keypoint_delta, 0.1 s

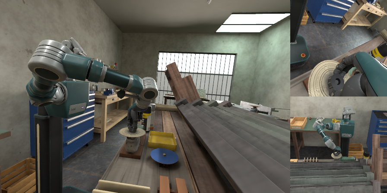R -43 218 596, -1 100 0, -40 0 92, 30, tips 16 24 124, 24 69 126, 6 70 125, -9 40 64, -21 39 57. Base. Camera 354, 1 11 99, 100 -7 0

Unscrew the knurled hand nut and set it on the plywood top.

R499499500506501519499501479t502519494i499487496m500488496r500500497l501501498 B500500500
